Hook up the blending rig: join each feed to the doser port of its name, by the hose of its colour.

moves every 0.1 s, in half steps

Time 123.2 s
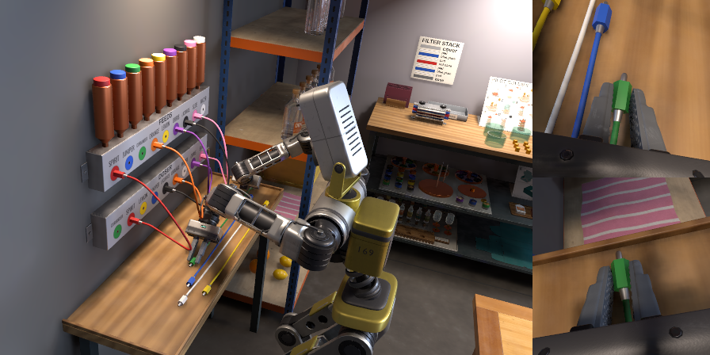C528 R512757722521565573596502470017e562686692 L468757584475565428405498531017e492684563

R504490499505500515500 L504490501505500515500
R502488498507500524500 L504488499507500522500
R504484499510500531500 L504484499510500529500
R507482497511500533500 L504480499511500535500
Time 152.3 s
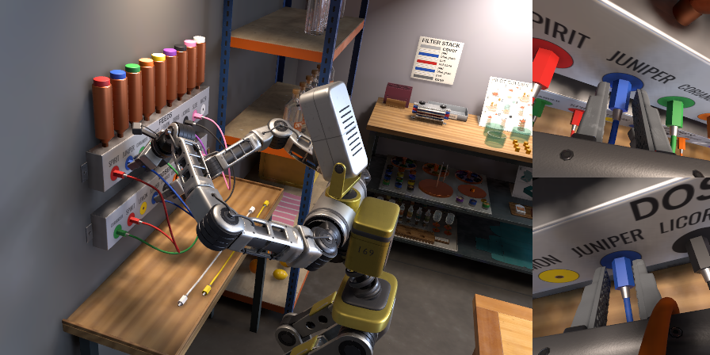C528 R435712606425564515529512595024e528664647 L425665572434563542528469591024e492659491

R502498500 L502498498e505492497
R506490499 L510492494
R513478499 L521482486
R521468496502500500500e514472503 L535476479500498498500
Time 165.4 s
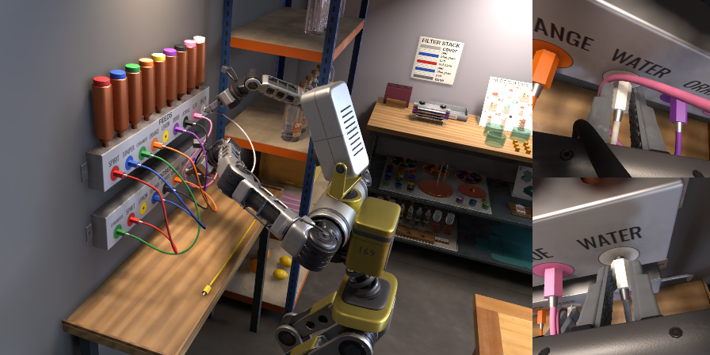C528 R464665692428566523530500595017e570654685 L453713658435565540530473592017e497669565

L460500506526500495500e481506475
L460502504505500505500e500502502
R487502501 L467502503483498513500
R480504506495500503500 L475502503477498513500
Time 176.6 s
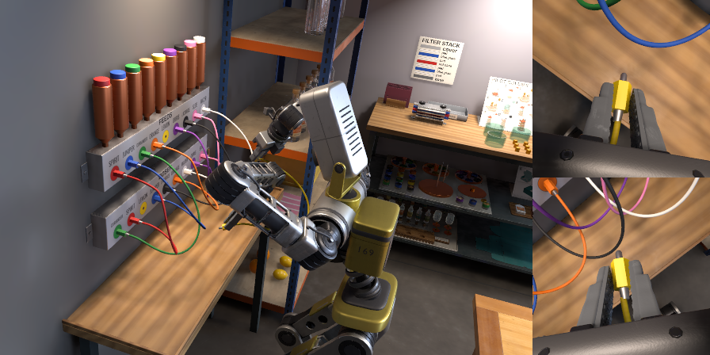C528 R509678626454582534567507574017e570634669 L492713575443582494490500600017e494645517

R439462450497470522500 L460488524510526512500
R439464454497470524500 L454490523510526512500
R431468460497472524500 L446492523509528514500
R421470468497474524500 L438494523513528517500
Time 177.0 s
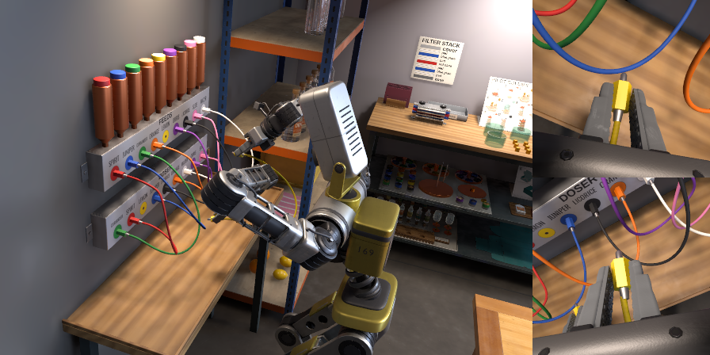C528 R495670615435573521547518586017e565635667 L482710581436576512511494599017e492648510

R410476480497476522500 L427496523512524519500e493528457
R401482493496480520500 L419498523512522519500e494528462
R398488508497488514500 L410500519509516514500
R398494518498494510500 L401506511506510510500
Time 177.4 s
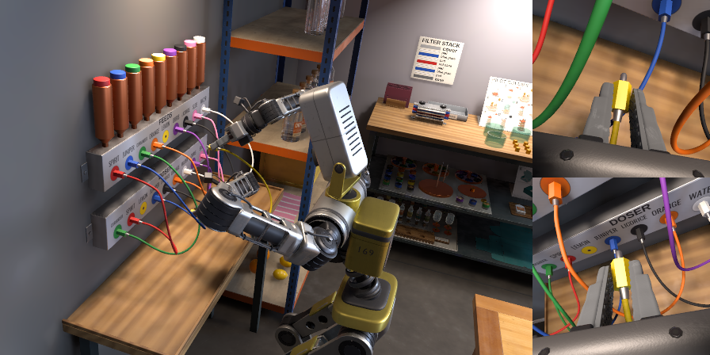C528 R474666614424564509532525591017e558640667 L465710585430566528528488595017e490655501

R400498525499496506500 L399510504
R408500529e461520483 L402512499502502502500
R423500526e467514481 L416508502
R438500521e471512481 L432506503
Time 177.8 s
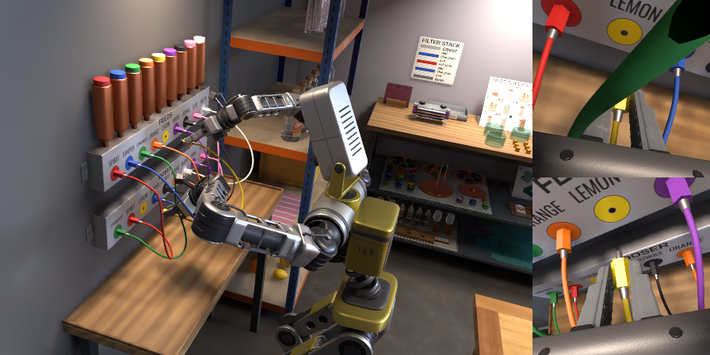C528 R455665619422562507529526592017e549645664 L444712586429564531530488594017e488661499

R458500515 L454502506
R473500510 L472500504
R489500504 L489498504
hold
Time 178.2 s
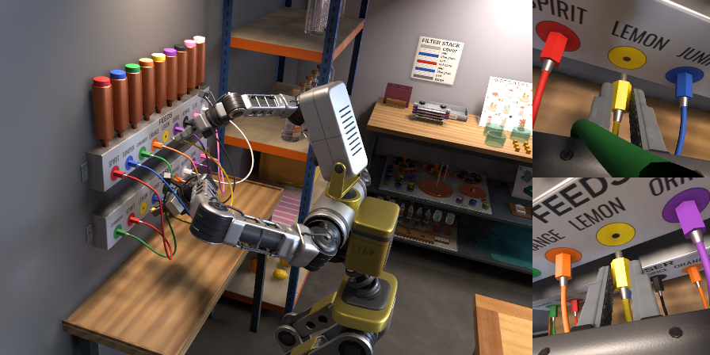C528 R448666621422562507529526592017e546646662 L437713587429564531531488594017e487662500

hold
hold
R493500503 L496500501
R489498504 L489500504498500498500
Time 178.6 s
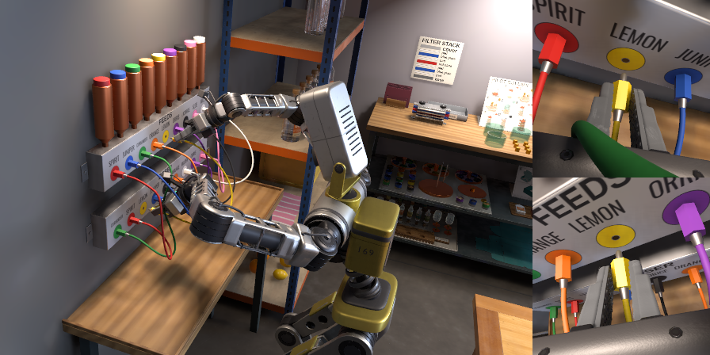C528 R447665622422562507529526592017e546646661 L437713587430564531530488594017e487662500

R483500504500498500500 L480502506498502498500
R478500505 L478502505
R478500505500498500500 L480500506
R482498506 L482500506
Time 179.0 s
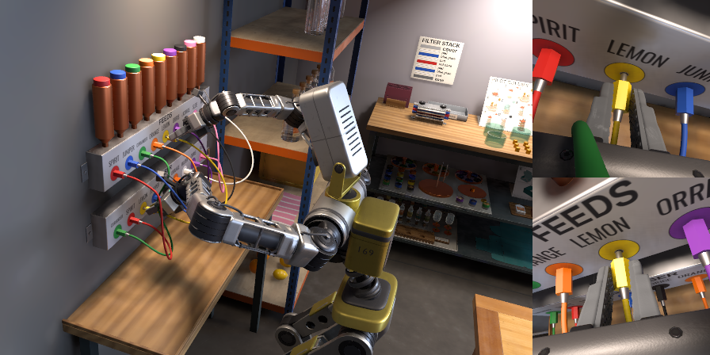C528 R443665623422562506528526592017e543648660 L432713589430564531531488594017e486663502

R486498507 L485500505
R485500505 L485500505
R485502505
hold
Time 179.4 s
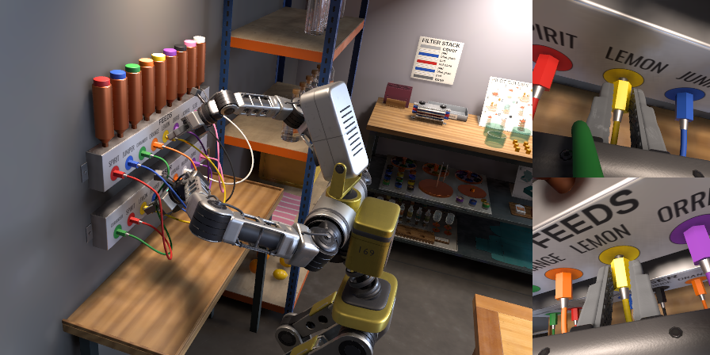C528 R442665623422563506528526592017e542649659 L431713589431565531531488594017e486663503

L491500502
hold
L489500504500500502500
R489500504 L483500504491500504500
L474502507484500507500
L468502507497500503500
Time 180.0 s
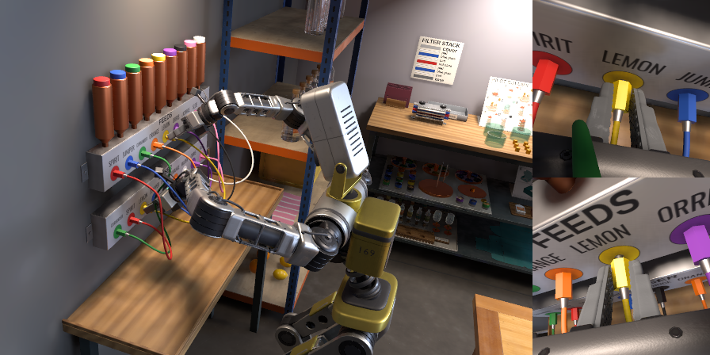C528 R442665623422563506528526592017e542649659 L430713589430566526531495595017e486662506

L466502505517500498500e498510489
L472502504530500494500e500518471
R487502503 L472502504529500496500
R480504508495500505500 L479502504508500502500
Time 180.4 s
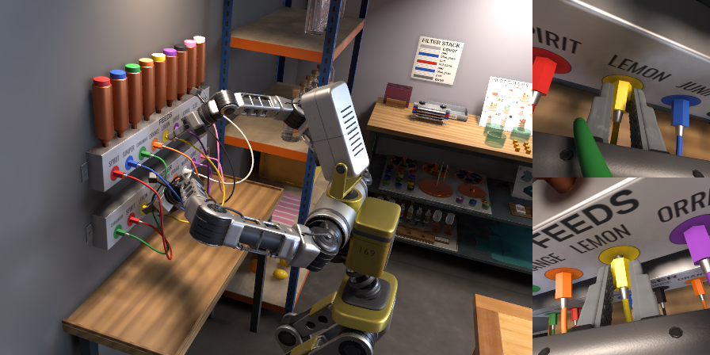C528 R442665623422563506528526592017e542649659 L430713589434565538531478593017e486664501

R471506512489500506500 L485504503485498511500
R468506515479500510500 L489504504483498511500
R466508517473502512500 L491506502
R472506514468502514500 L493506503
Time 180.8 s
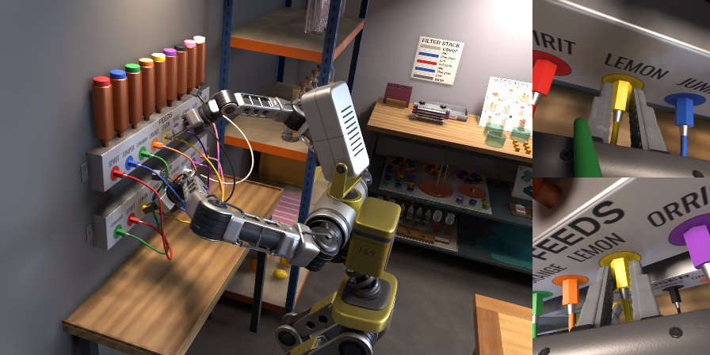C528 R441665624419559496526542587017e542652663 L430713589431565532531487594017e485663504

R472506514471502512500e507520526
R479504510479502510500 L495504503
R489502506488504508500 L496502501
R496500501 L500500500
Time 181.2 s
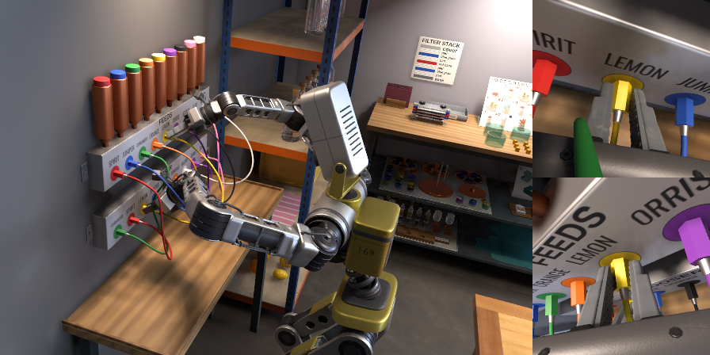C528 R441665624417554488524554580017e544654668 L430713589430565531531487594017e486663504

R500500498 L502498500
R500498498
L502498500
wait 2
R500498498500500502510 L502498500500502500510
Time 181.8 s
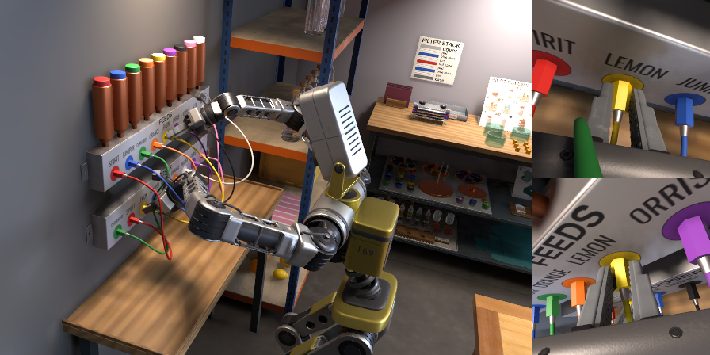C528 R441665624416554489525555580017e545654668 L430713589430565531531488594017e486663504

R502498498500500502507 L502498500500502500507
R502500500 L502500498
hold
R504498501 L500498498
